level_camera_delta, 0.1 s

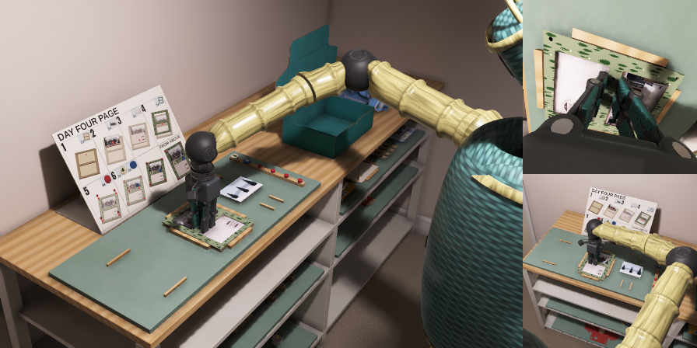R -131 1005 1405, 0 100 0, -82 0 57, 20. Camera 1044, 1 52 86, 100 -3 0

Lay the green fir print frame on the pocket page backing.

R500500500500499500510
